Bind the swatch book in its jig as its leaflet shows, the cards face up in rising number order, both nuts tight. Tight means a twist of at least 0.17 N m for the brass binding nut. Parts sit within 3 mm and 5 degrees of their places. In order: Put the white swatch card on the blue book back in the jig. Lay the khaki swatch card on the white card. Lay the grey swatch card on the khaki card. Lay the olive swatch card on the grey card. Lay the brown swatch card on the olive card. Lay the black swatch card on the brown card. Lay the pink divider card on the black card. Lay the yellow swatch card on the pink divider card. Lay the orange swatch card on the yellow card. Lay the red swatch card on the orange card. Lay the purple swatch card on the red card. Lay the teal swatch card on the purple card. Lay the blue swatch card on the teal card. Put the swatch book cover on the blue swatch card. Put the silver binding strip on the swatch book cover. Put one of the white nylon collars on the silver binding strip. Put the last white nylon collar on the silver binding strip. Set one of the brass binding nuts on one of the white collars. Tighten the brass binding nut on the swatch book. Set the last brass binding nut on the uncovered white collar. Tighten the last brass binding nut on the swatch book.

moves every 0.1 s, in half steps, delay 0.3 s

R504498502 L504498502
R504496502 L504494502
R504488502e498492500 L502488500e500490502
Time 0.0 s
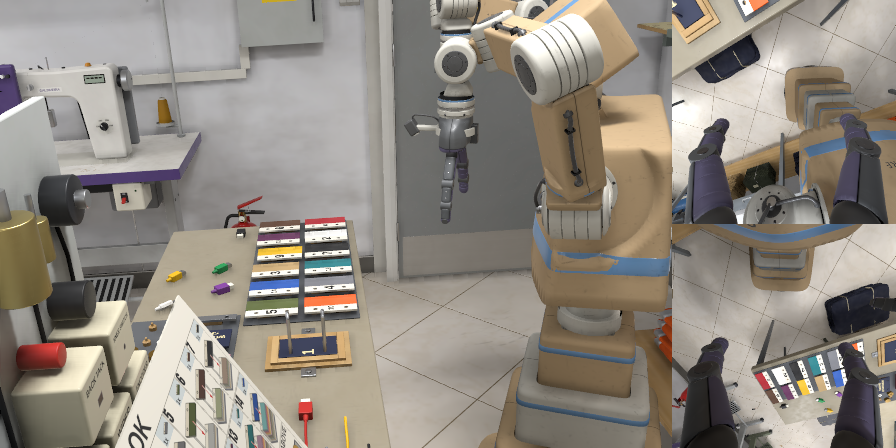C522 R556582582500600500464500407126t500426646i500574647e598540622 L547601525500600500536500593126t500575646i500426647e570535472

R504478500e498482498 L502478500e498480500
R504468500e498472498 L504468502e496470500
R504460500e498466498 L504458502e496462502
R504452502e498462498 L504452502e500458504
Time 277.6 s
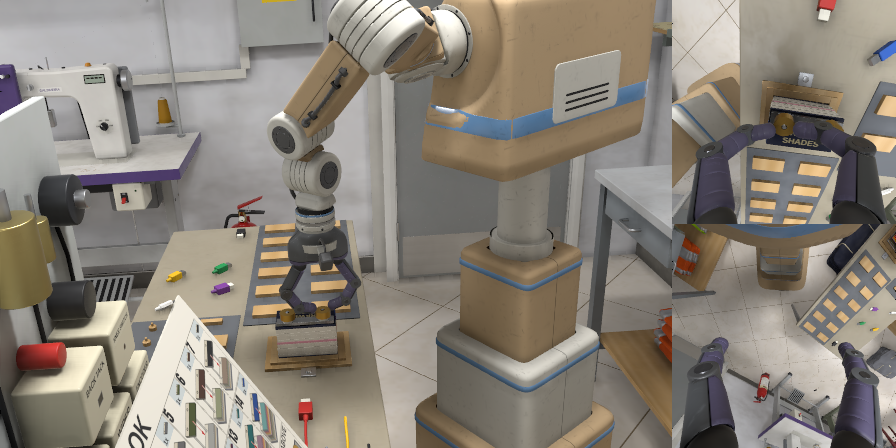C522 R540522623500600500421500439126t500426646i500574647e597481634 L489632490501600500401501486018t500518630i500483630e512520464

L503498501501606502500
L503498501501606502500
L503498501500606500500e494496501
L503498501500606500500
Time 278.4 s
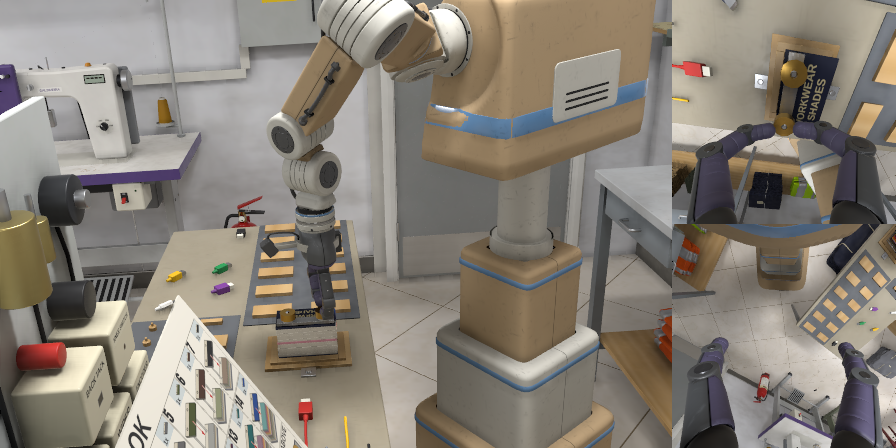C522 R540522623500600500421500439126t500426646i500574647e597480634 L489632490501600499486501599018t500518630i500483630e510517465

hold
L503498501500500500500
Lt500495498i500507497
L502498499500496500500t500498499i500503499
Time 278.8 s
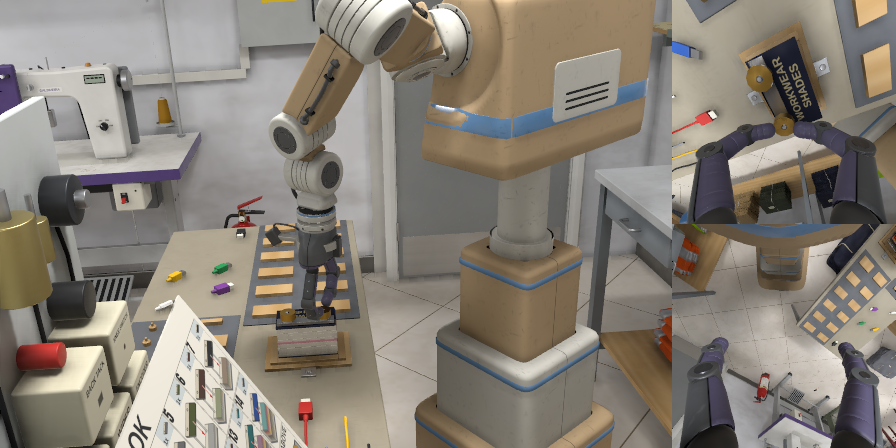C522 R540522623500600500421500439126t500426646i500574647e597480634 L489632490500600500533500594018t500518630i500483630e509517466

L502498499500490500500t500501500i500499500
L502498499500480500500t500504500i500497500
L502498499500468500500t500506500i500494500
L503498501500444500500t500506500i500493500e507510496
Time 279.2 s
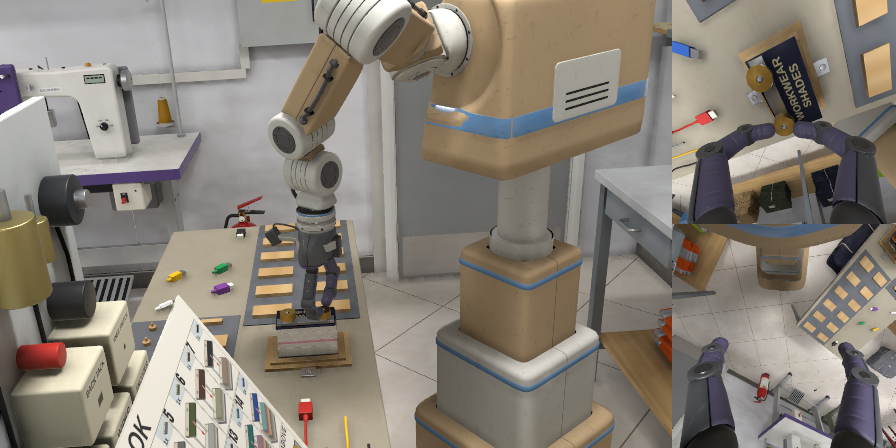C522 R540522623500600500421500439126t500426646i500574647e597480634 L489632490500600499532500595018t500518630i500483630e509517466

L504496500500422500500i500495500
L504496500500412500500
L503498501500410500500
L503500501498410501500e502508496
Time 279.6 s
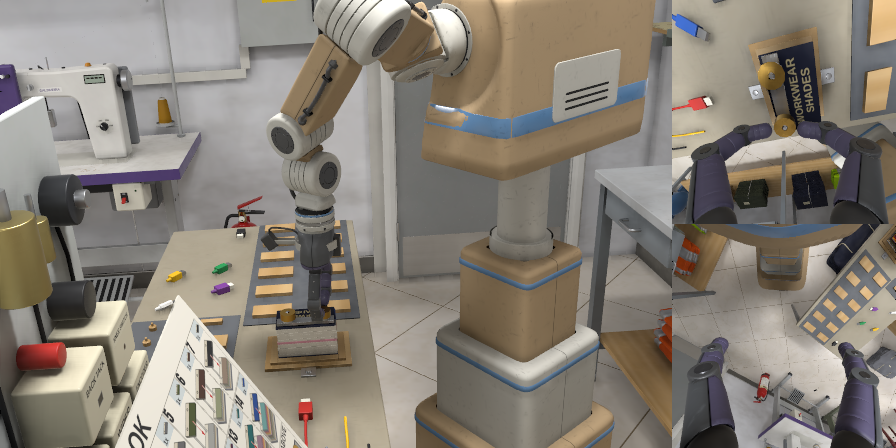C522 R539522623500600500421500439126t500426646i500574647e597480634 L488633490500600499507500600028t500523630i500479630e510517466

L502500499498408501500
L502500499500410500500
L504502500500416500500
L504504500500446500500e502514496
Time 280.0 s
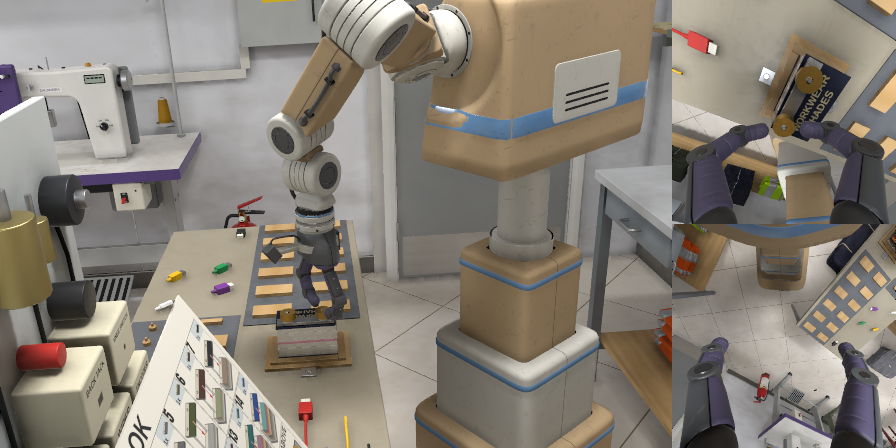C522 R540522623500600500421500439126t500426646i500574647e597481634 L488633490501600499444501583032t500525630i500476630e511518465

L503504501
L502502499
hold
hold
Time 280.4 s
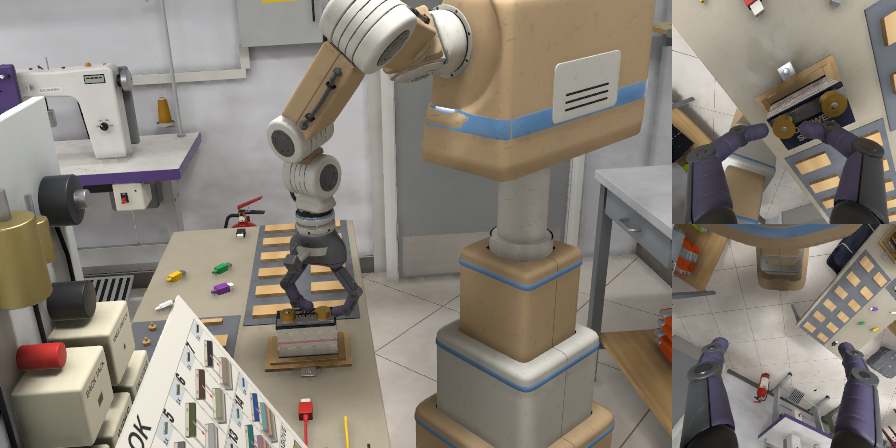C522 R540522623500600500421500439126t500426646i500574647e597481634 L489634490501600500408501540032t500525630i500476630e511520465

hold
L503498501t500487500i500512500
L504498502501500502500
Lt500495500i500506500
L503496501t500499497i500506496
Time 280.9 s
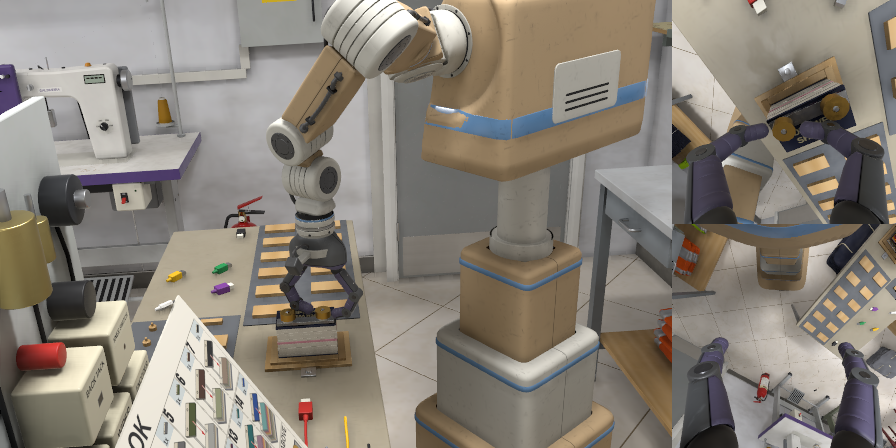C522 R540522623500600500421500439126t500426646i500574647e597481634 L488634490501600500408501539032t500525630i500476630e511521464

Lt500492493i500515489
Lt500485489i500523483
L503496501499500503500t500485491i500522485
L503496501499502503500t500483491i500524485
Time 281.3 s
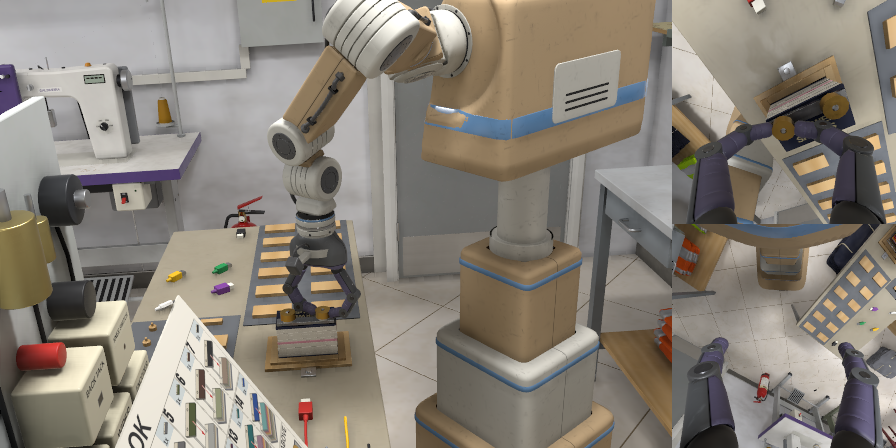C522 R540522623500600500421500439126t500426646i500574647e597481634 L488634490500600500408500539020t500518631i500482631e511521464

L503496501500510500500
L503496501500520500500
L504496500500532500500t500484490i500525484
L504496500500542500500
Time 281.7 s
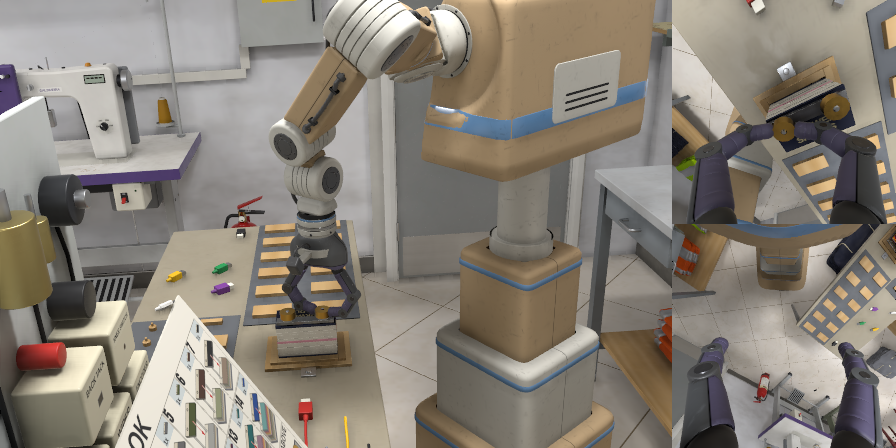C522 R540522623500600500421500439126t500426646i500574647e597481634 L488634490499600500408499539018t500517629i500482630e512521464

L504496500500548500500
L503496501500550500500
L503496501500550500500
L502496499501546502500e502502499
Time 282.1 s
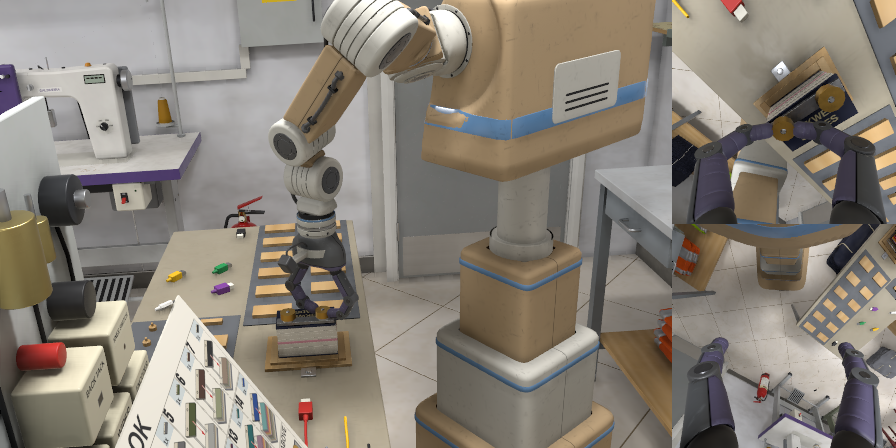C522 R540522623500600500421500439126t500426646i500574647e597481634 L488634490500600500419500558018t500517630i500482630e511520465

L502496499501536502500
L504496500500522500500
L503496501500516500500
L503496501500516500500
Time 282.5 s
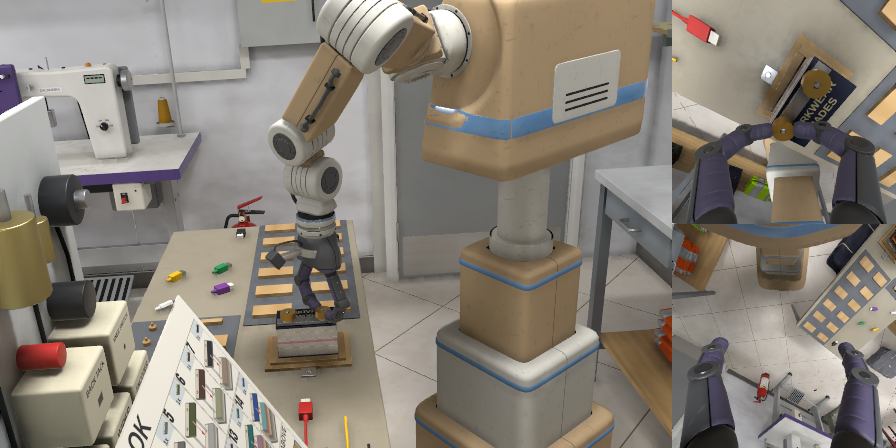C522 R540522623500600500421500439126t500426646i500574647e597480634 L488634490500600500444500583018t500517630i500482630e510519465

L503496501500516500500
L503496501500520500500
L504496500501532502500
L503496501501542502500
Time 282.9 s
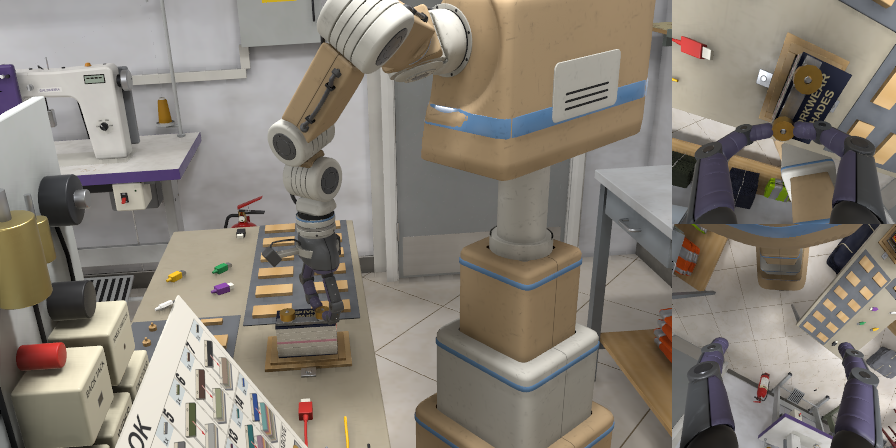C522 R540522623500600500421500439126t500426646i500574647e597480634 L488634490500600500457500590018t500517630i500482630e510519465

L503496501500546500500e500502500
L503496501500548500500
L503496501500550500500
L503496501500550500500
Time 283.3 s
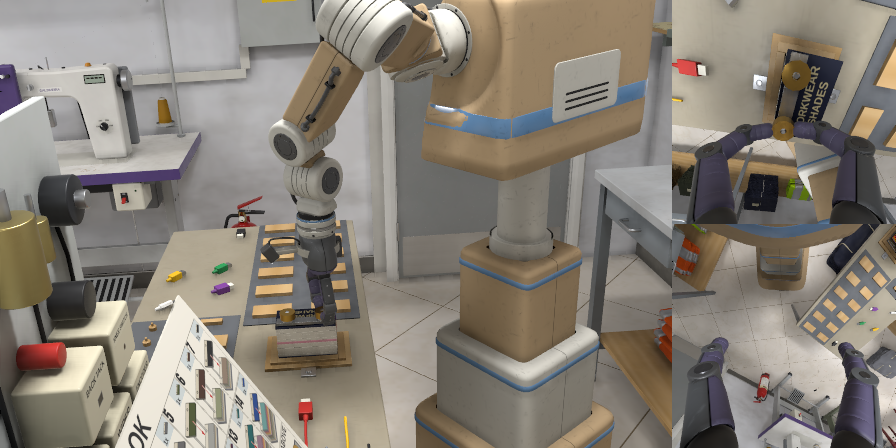C522 R540522623500600500421500439126t500426646i500574647e597480634 L488634490500600500478499598018t500517630i500482630e509519465

L503498501500550500500
L503498501501548502500
L503496501501530502500
hold
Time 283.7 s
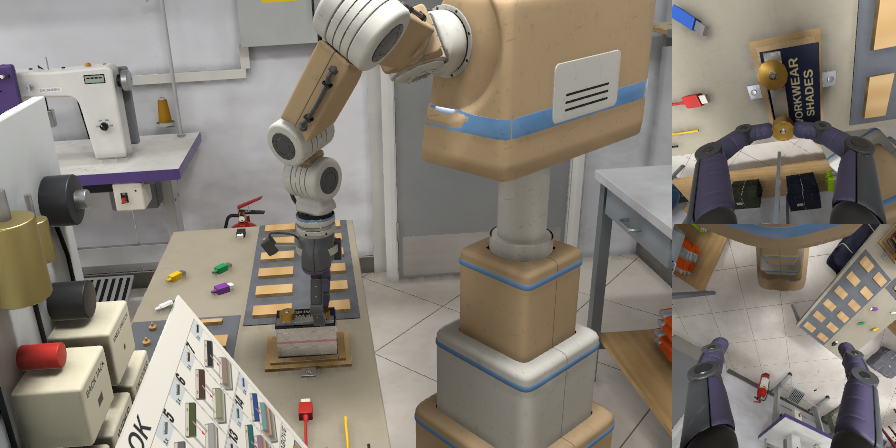C522 R540522623500600500421500439126t500426646i500574647e597481634 L488634490500600500513500599018t500517630i500482630e509518466

hold
Lt500488493i500520489
Lt500496498i500508497
Lt500501500i500499500
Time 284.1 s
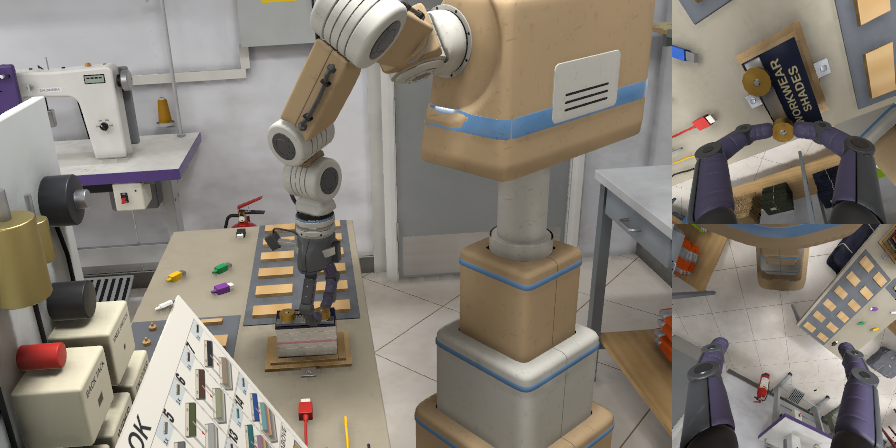C522 R539522623500600500421500439126t500426646i500574647e597481634 L488634490500600500535500594018t500517630i500482630e508518466

Lt500503500i500497500
Lt500506500i500495500
Lt500508501i500495500
Lt500505500
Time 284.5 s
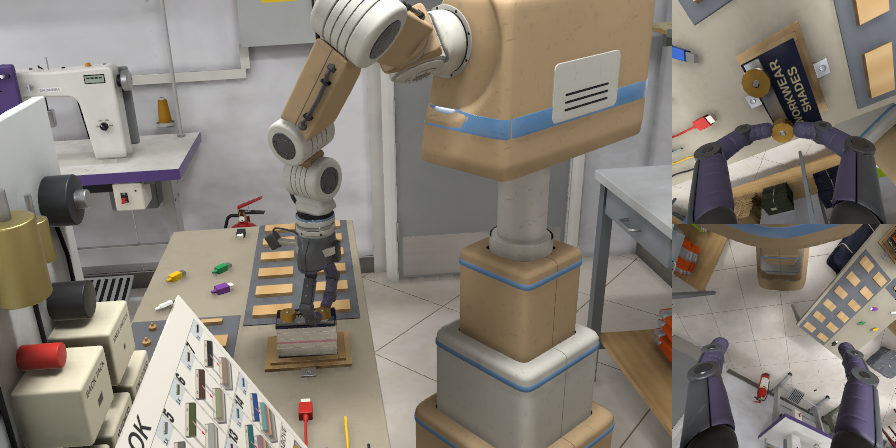C522 R540522623500600500421500439126t500426646i500574647e597481634 L488634490500600500535500594021t500518630i500480631e508518466

Lt500502500i500499500
hold
hold
hold
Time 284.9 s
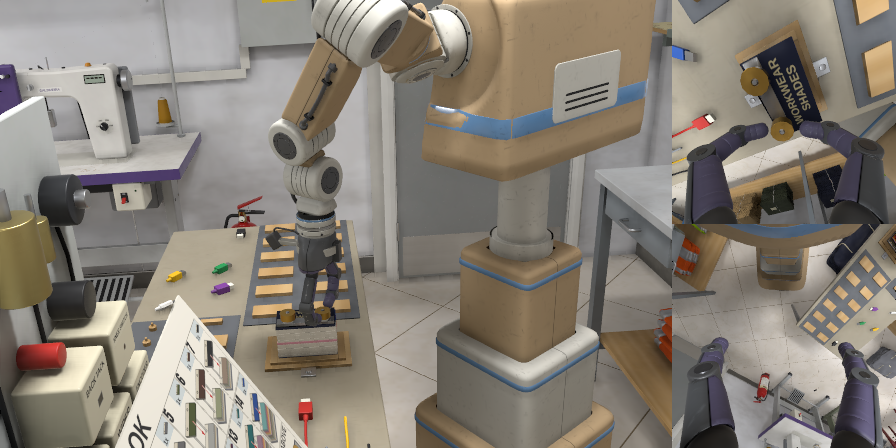C522 R540522623500600500421500439126t500426646i500574647e597481634 L488634490500600500535500594033t500525630i500475631e508518466

L503498498500496500500
L502498496500490500500
L502496499500482500500e505506497
L503496501500468500500
L503498501500444500500
L502498499500420500500
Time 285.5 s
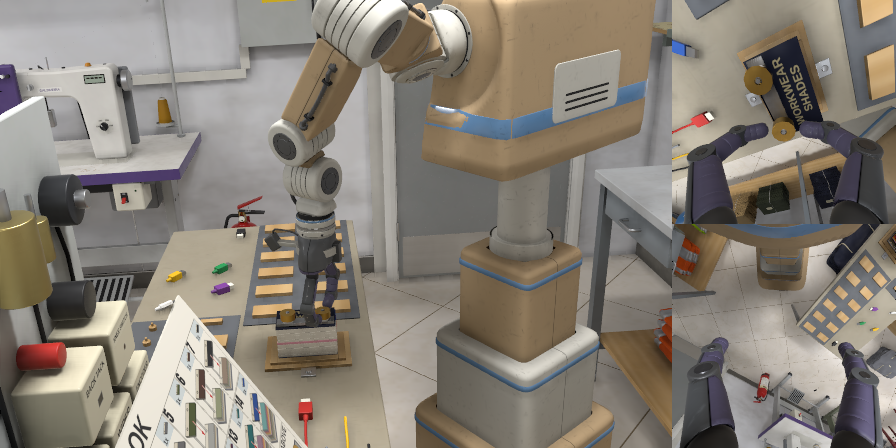C522 R540522623500600500421500439126t500426646i500574647e597481634 L488634489500600500530500595032t500525630i500476631e508518466

L502498499500410500500e504508495
L503496501500408500500
L503496501500408500500
L504498500500406500500e507508496
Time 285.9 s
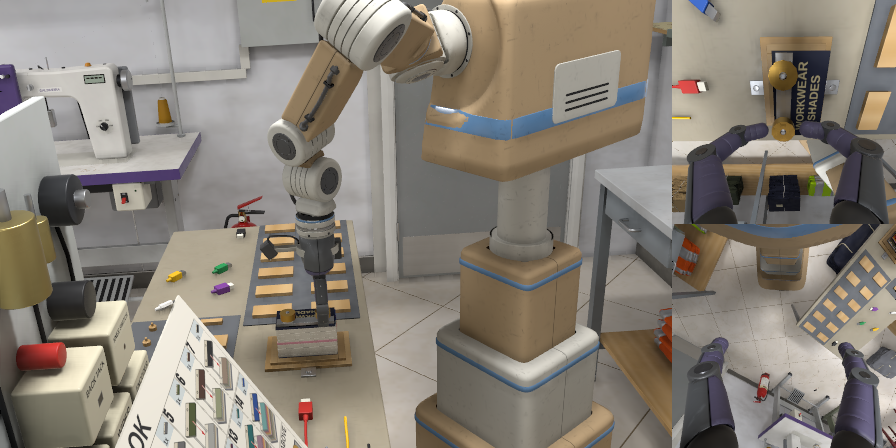C522 R540522623500600500421500439126t500426646i500574647e597481634 L488634490500600500484500599032t500525630i500476631e509518465

L504498500500406500500
L503498501500412500500
L502496499498444501500
hold
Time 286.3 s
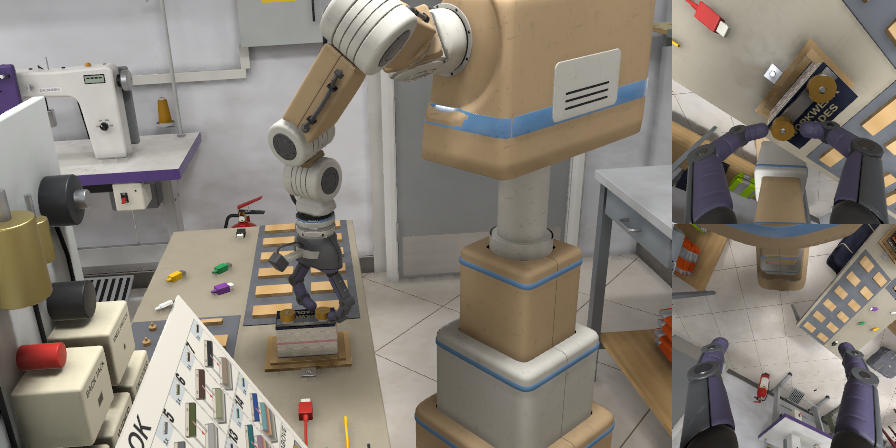C522 R540522623500600500421500439126t500426646i500574647e597480634 L488634490500600501425500566032t500525630i500476631e511520465

L503498501500498500500
L503498501
Lt500493500i500506500
L504496500t500495500i500505500
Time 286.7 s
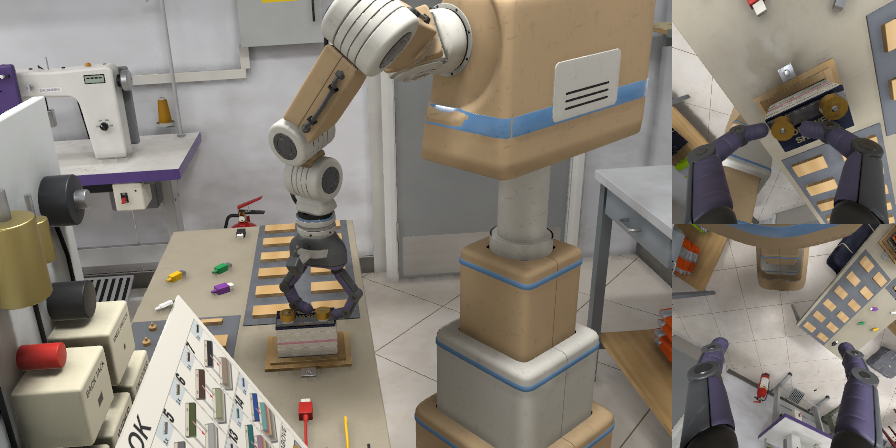C522 R540522623500600500421500439126t500426646i500574647e597480634 L488634489500600500407500538032t500525630i500476631e511520464

Lt500495498i500508497
Lt500498500i500505500
Lt500501499i500504498
L503498501502502499500t500494496i500513493
Lt500488492i500522486e503506498
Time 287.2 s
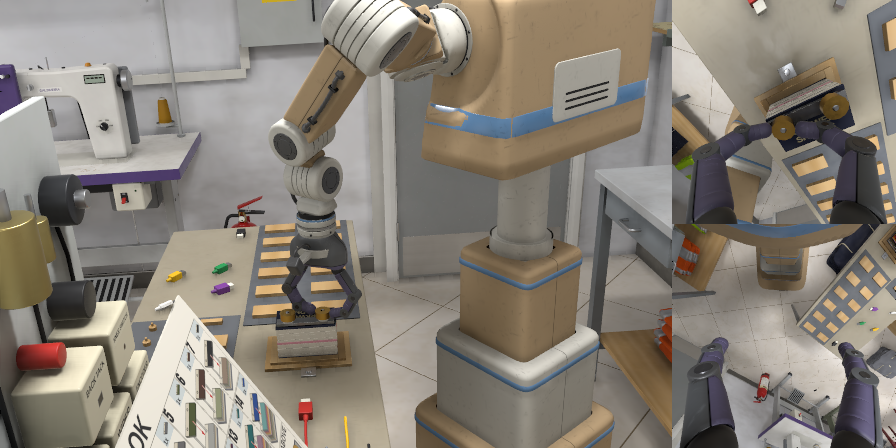C522 R540522623500600500421500439126t500426646i500574647e597480634 L488634490500600500407500538023t500520630i500480631e511520464

Lt500486492i500523485
Lt500484492i500524485
L503496498500508500500
L503496498500520500500
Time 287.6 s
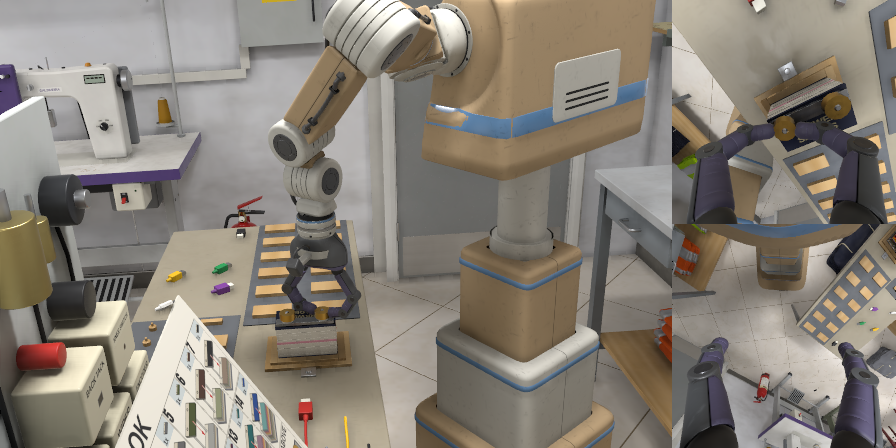C522 R540522623500600500421500439126t500426646i500574647e597480634 L489635490500600501408500539019t500519628i500483629e512521464

L502496499500532500500i500525484
L503496501500544500500
L503498501498548501500
L503498501498550501500e497500499
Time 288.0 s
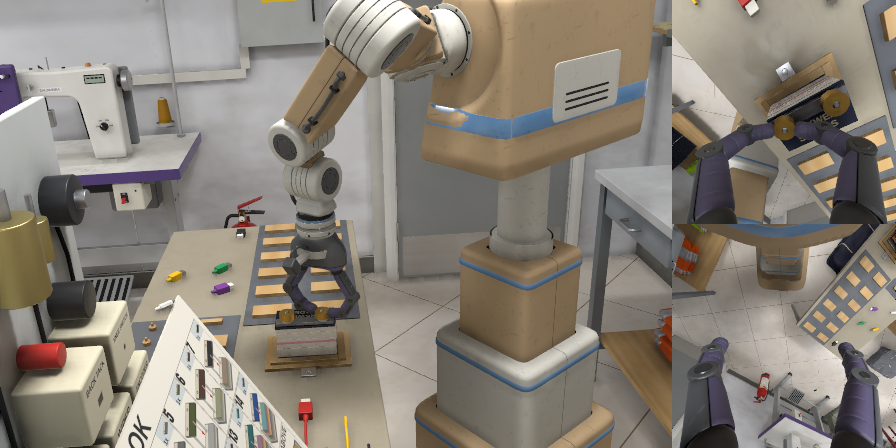C522 R540522623500600500421500439126t500426646i500574647e597480634 L489634489500600501412500548018t500518629i500483630e512520464

L503498501501550502500
L502498499501548502500
L499498498500538500500
L497498499500524500500
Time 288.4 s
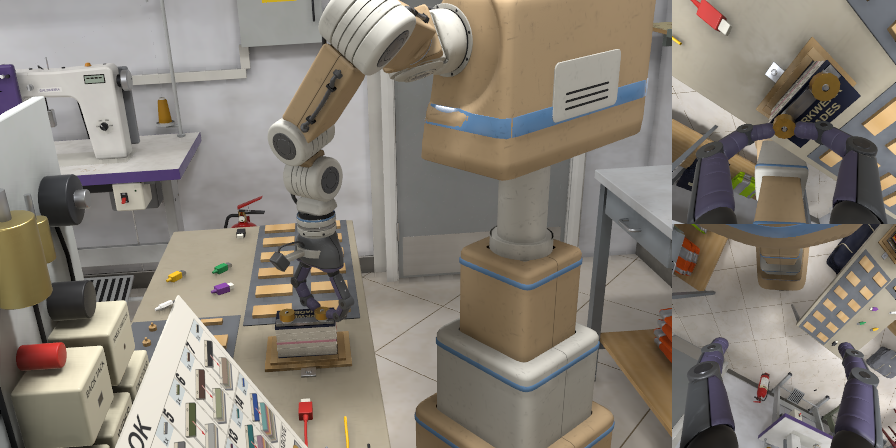C522 R540522623500600500421500439126t500426646i500574647e597480634 L489634490501600500434501575018t500518630i500483630e510520465

L497498499501518502500
L497498499501516502500
L497498499500516500500
L496498498500516500500
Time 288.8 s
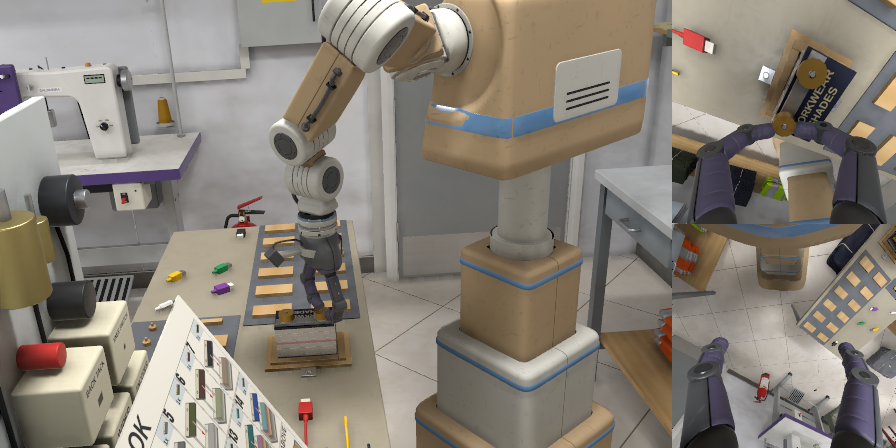C522 R540522623500600500421500439126t500426646i500574647e597480634 L489634490501600500454500589018t500518630i500484630e510519465

L497498499500518500500
L497500499501516502500
L497500499501516502500e502506499
L503498501500500500500
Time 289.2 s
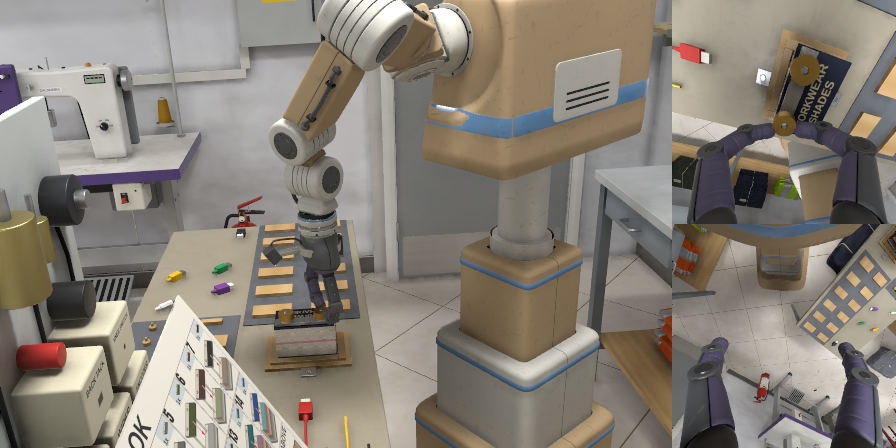C522 R540522623500600500421500439126t500426646i500574647e597480634 L489634490501600500465500594018t500518630i500484630e510519465

hold
hold
hold
Lt500484489i500524484
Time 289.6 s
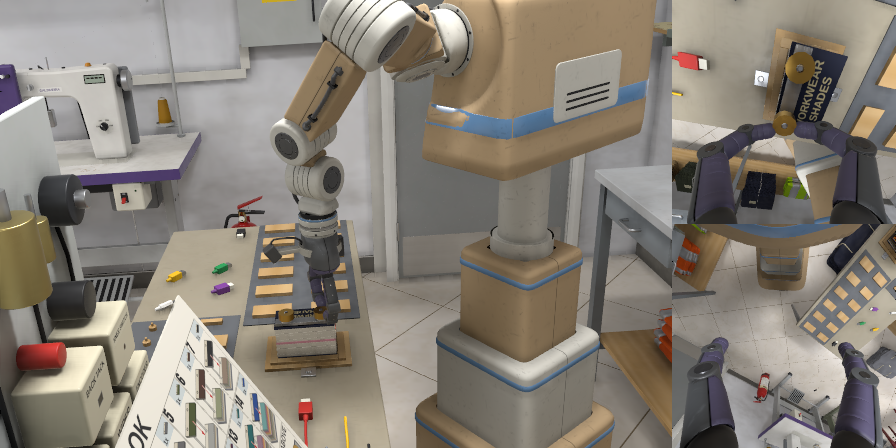C522 R540522623500600500421500439126t500426646i500574647e597481634 L490634490501600500470500595018t500518630i500484630e510519465

hold
L500496500500504500500
L500496500500510500500
L502498499500510500500
hold
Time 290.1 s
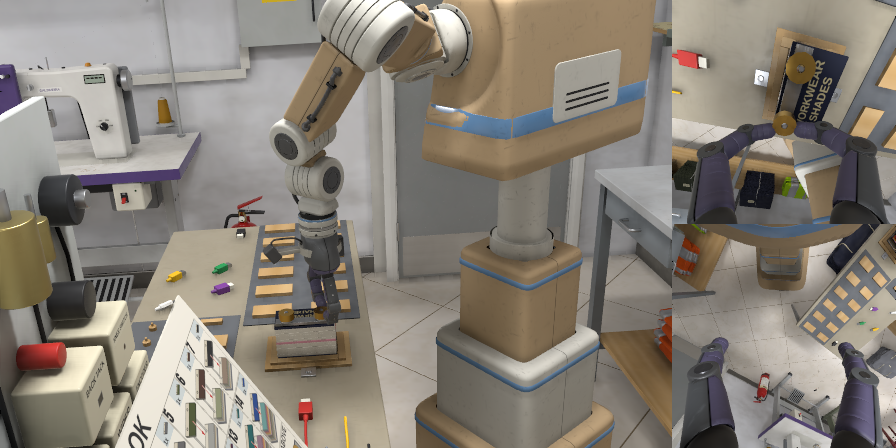C522 R540522623500600500421500439126t500426646i500574647e597480634 L490634490501600500470500595018t500518630i500484630e510519465

hold
L500496500501500502500
L500496500501506502500
L500498500500512500500
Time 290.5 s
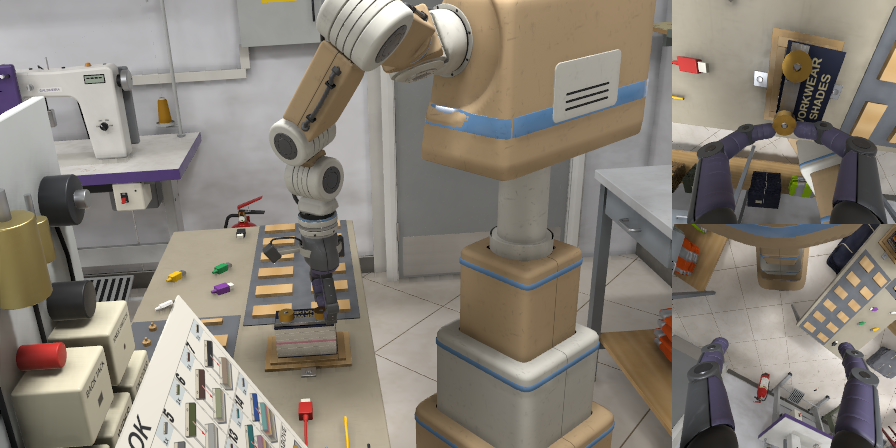C522 R540522623500600500421500439126t500426646i500574647e597480634 L490634490501600500475500597017t500518630i500484630e510519465

hold
hold
L498498501501500502500
hold
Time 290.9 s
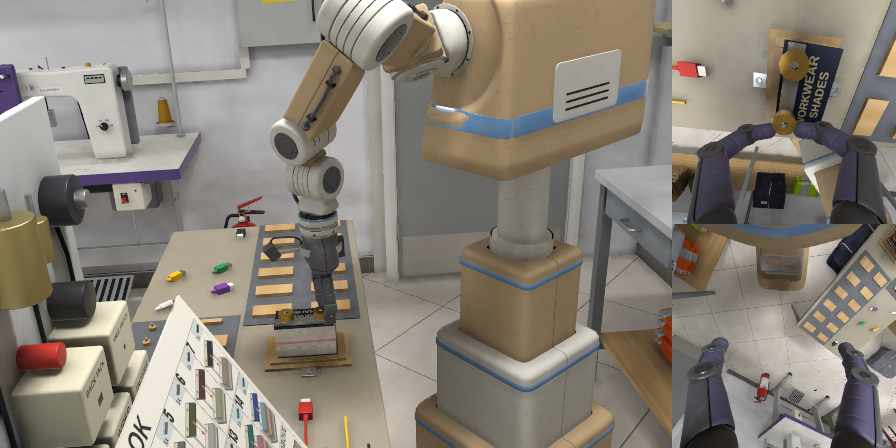C522 R540522623500600500421500439126t500426646i500574647e597480634 L490634490501600500481500598017t500518630i500484630e510519465

hold
L498498501500508500500
L498498501500512500500
L498498501501510502500
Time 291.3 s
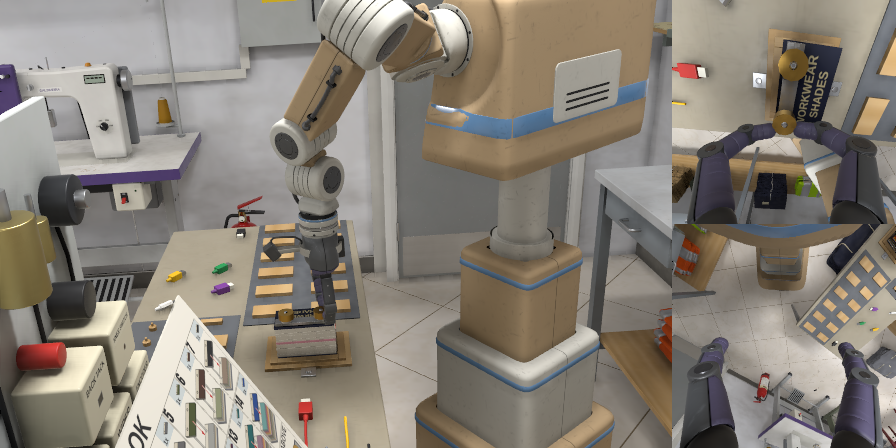C522 R540522623500600500421500439126t500426646i500574647e597481634 L490634489501600500481500598017t500518630i500484630e510518465

L498498501501504502500
hold
hold
L498498501500506500500
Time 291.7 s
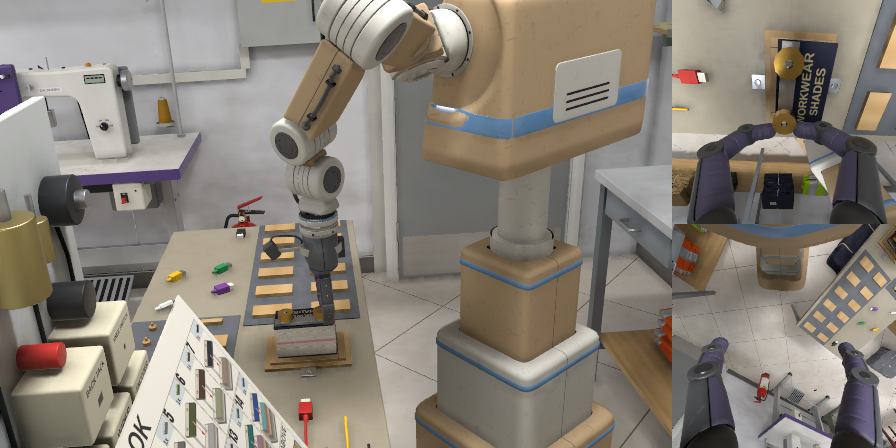C522 R540522623500600500421500439126t500426646i500574647e597481634 L490634489501600500487500599017t500518629i500484630e509518465

L498498501500512500500
L498498501500510500500
hold
hold
L503498501
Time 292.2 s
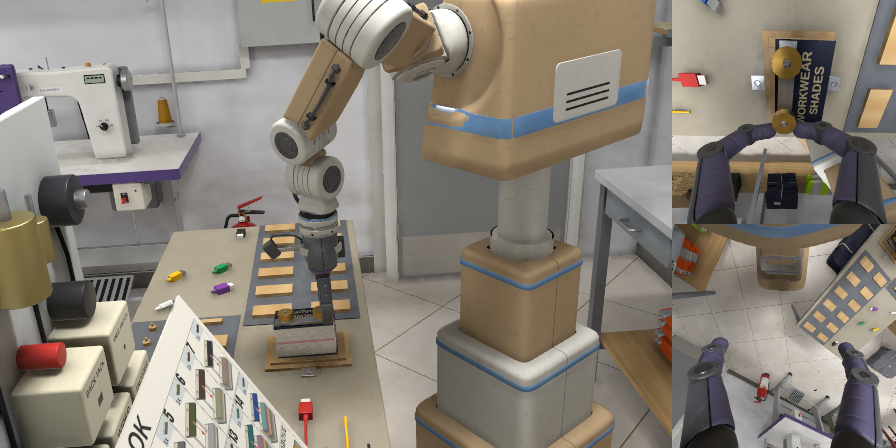C522 R540522623500600500421500439126t500426646i500574647e597481634 L490634489501600500492500600017t500517629i500484630e509518466

hold
hold
L500496500
L503496501
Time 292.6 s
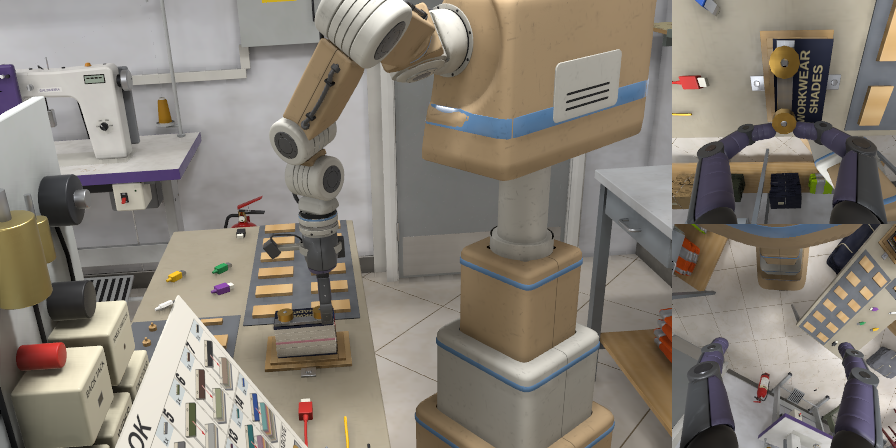C522 R540522623500600500421500439126t500426646i500574647e597481634 L490634489501600500493500600017t500518629i500484630e509518466

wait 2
Li500523486
hold
Lt500492495i500513494
Lt500500499i500501500
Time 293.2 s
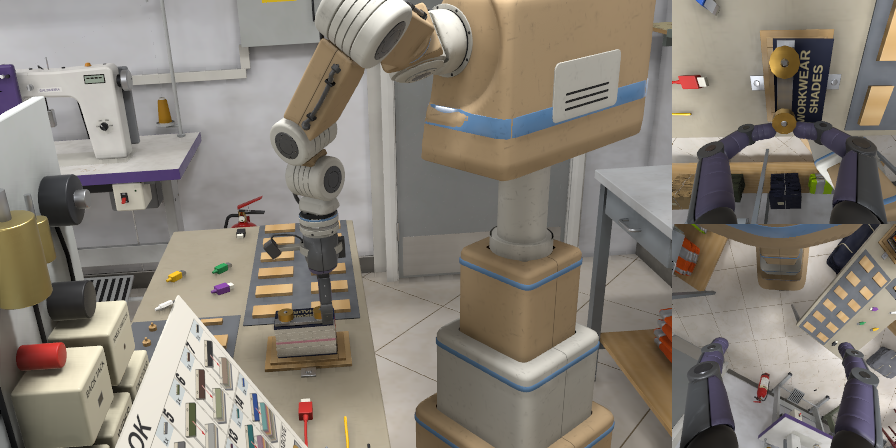C522 R540522623500600500421500439126t500426646i500574647e597480634 L490634489501600500493500600017t500518630i500484630e509518465

Lt500502500i500498500
Lt500505500i500496500
Lt500508502i500492500
Lt500506501i500492500
Lt500503500i500495500
Lt500500499
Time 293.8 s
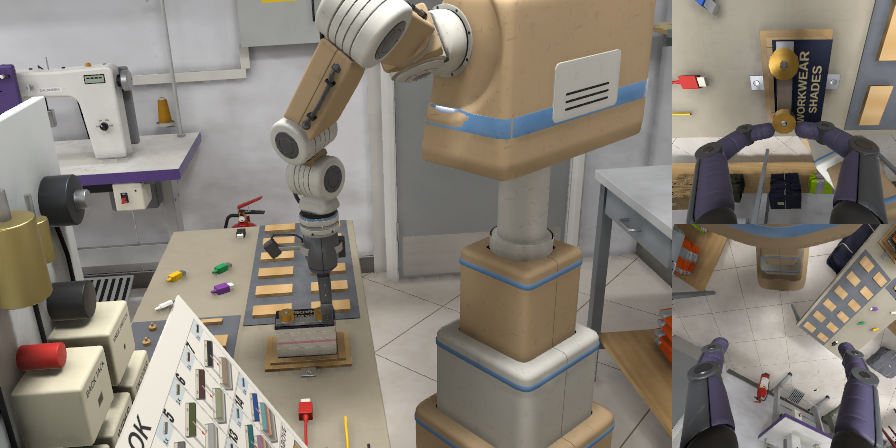C522 R540522623500600500421500439126t500426646i500574647e597480634 L490634490501600500493500600022t500521629i500482630e509518466

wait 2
L497498499500498500500
L487500498501494502500
L487500498499486503500
L495498499499476503500
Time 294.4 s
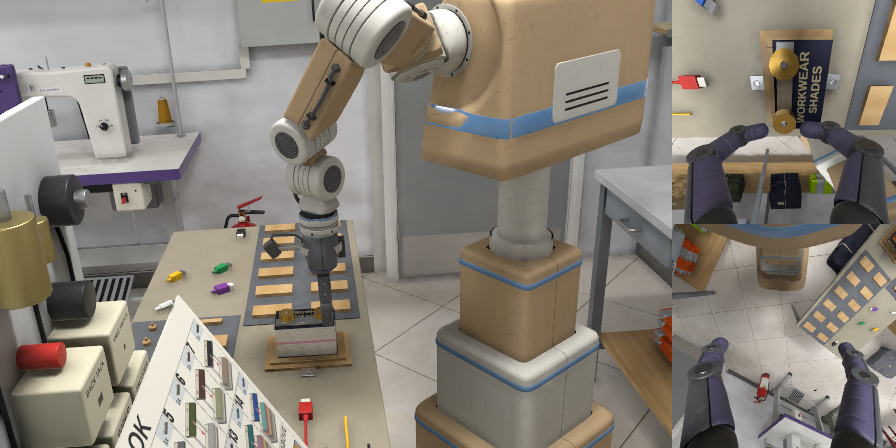C522 R540522623500600500421500439126t500426646i500574647e597480634 L490634489501600500493500600032t500525630i500476630e509518466

L500496500501458502500
L503496501500434500500
L504498500500420500500e507508496
L503498498500418500500
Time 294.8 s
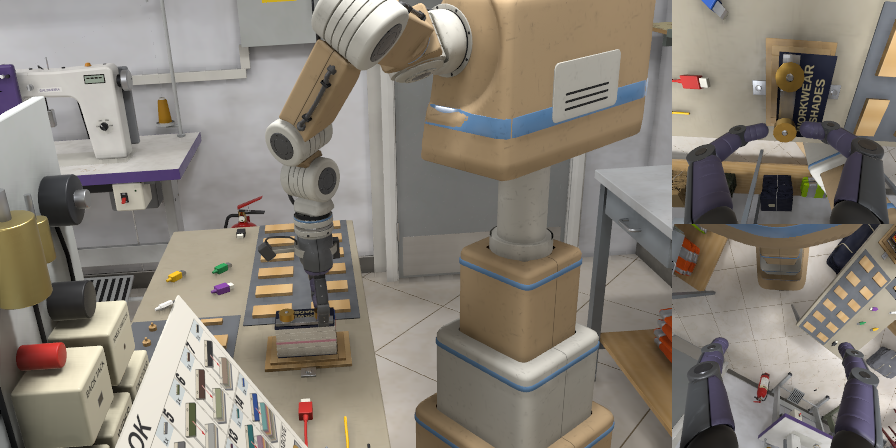C522 R539522623500600500421500439126t500426646i500574647e597480634 L487634489500600500483500599032t500525630i500476630e509518466

L502496499500414500500
L503496501500412500500e502506496
L503498501500434500500
L503498501498468501500
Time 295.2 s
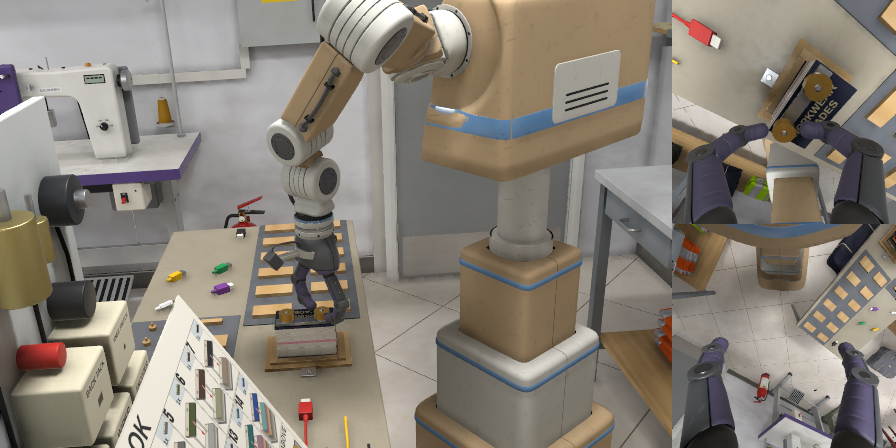C522 R540522623500600500421500439126t500426646i500574647e597481634 L488634489500600500435500576032t500525630i500476630e510519465

hold
hold
hold
L504496500t500488500i500512500
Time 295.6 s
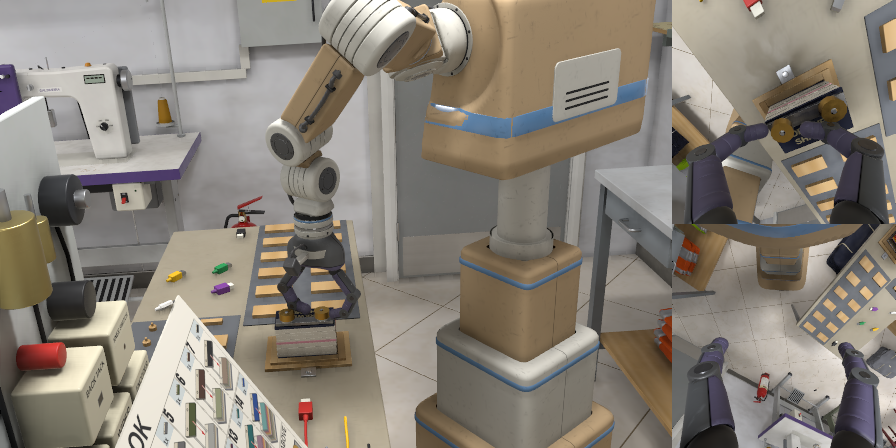C522 R540522623500600500421500439126t500426646i500574647e597480634 L487634489500600500407500538032t500525630i500476630e510520465

L507496500502502499500
Lt500492500i500508500
Lt500500498i500505496
Lt500493493i500515489
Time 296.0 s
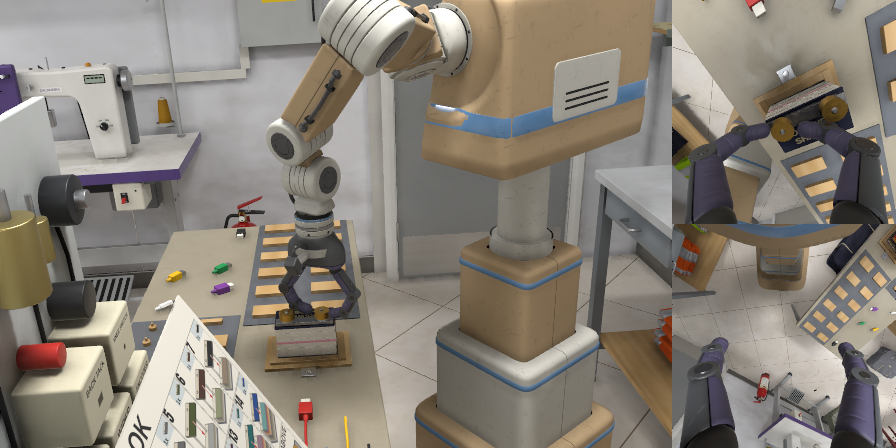C522 R540522623500600500421500439126t500426646i500574647e597480634 L488634489500600499407500538022t500519630i500480631e510520465

Lt500487490i500523483
Li500521485
L503496501501502502500t500484491i500524485
L503496501501510502500
L503496501500518500500t500484491
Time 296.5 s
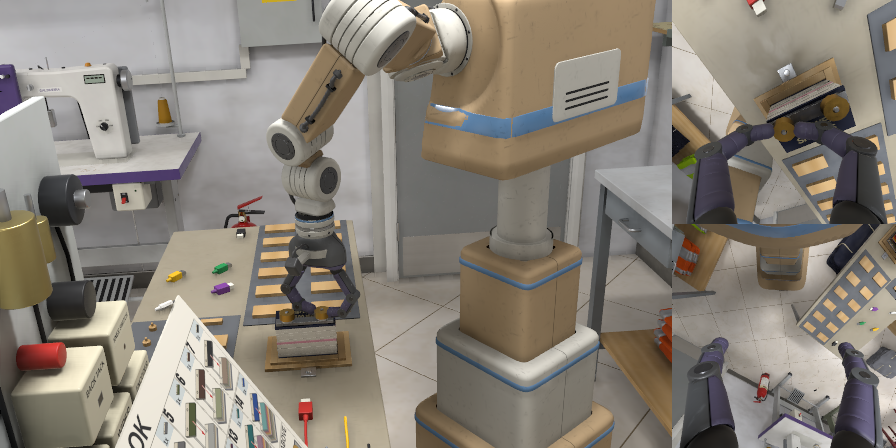C522 R540522623500600500421500439126t500426646i500574647e597480634 L488634489500600500408500538019t500518629i500483630e510520465

L502496499500532500500
L502496499500542500500e500502500
L504496500500546500500
L503496501500546500500
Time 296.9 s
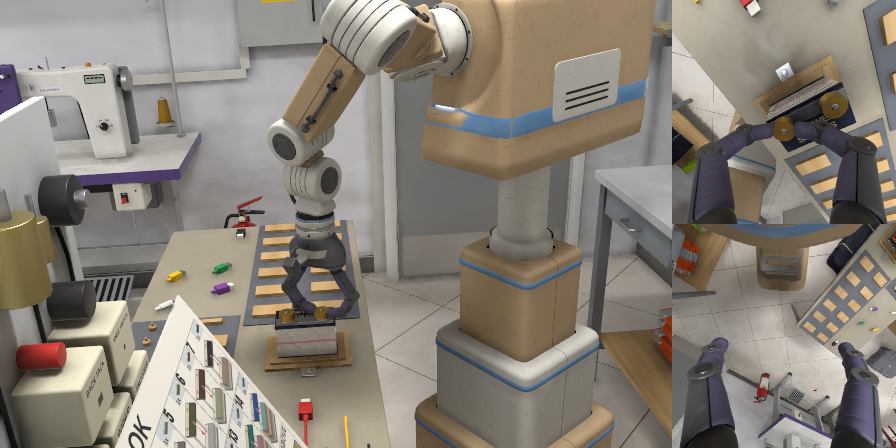C522 R540522623500600500421500439126t500426646i500574647e597480634 L488634489500600500410500545018t500517629i500483630e510520465

L503498501500548500500
L503498501501546502500
L504498500501536502500
L505498501500522500500
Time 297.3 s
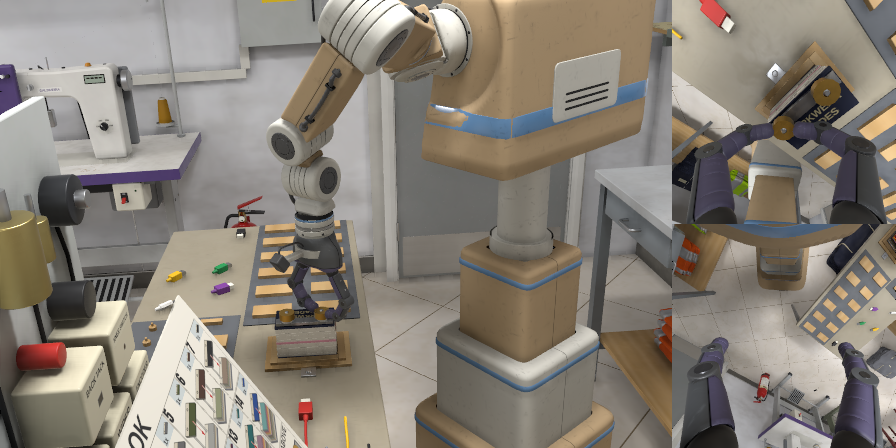C522 R540522623500600500421500439126t500426646i500574647e597480634 L488634489501600500429500571019t500517629i500482630e510519465

L505498501500518500500
L504498502500516500500
L504496500500516500500e503504498
L504496500500518500500
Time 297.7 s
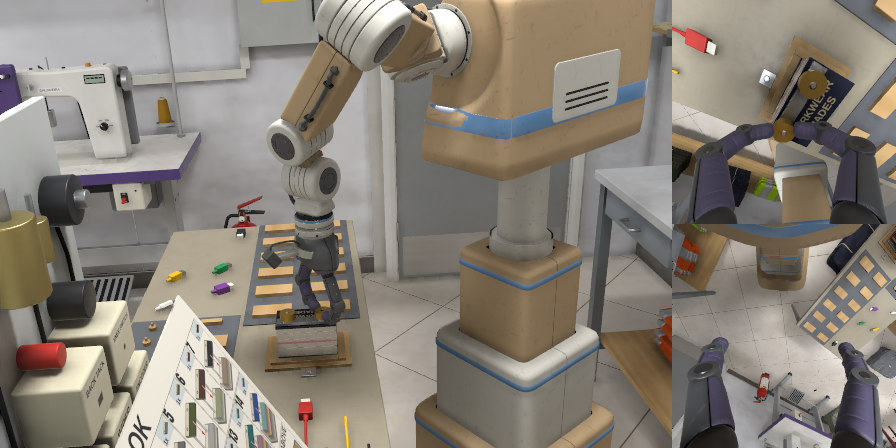C522 R540522623500600500421500439126t500426646i500574647e597480634 L488634489500600500449500586018t500517629i500482630e509519465

L504496500500528500500
L504498500500538500500
L505498501501534502500
L505498501500524500500
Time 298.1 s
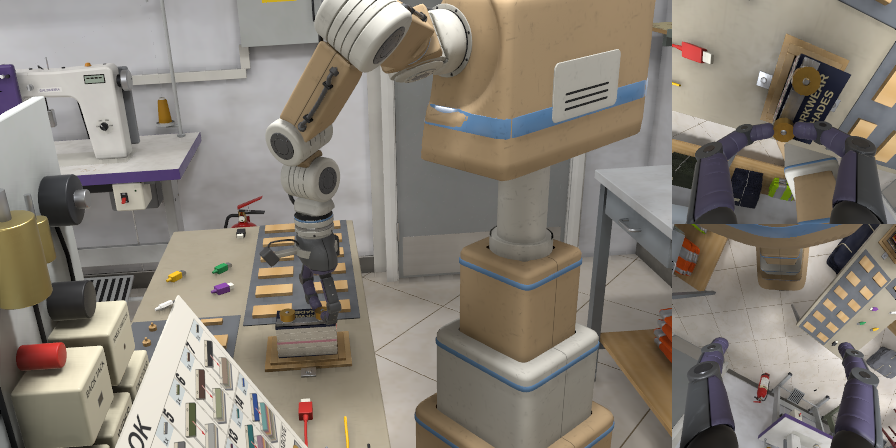C522 R540522623500600500421500439126t500426646i500574647e597480634 L488634489501600500460500592018t500517629i500482630e509519465

L505498501500518500500
L504498500500516500500
L506498499500516500500
L504498500500520500500
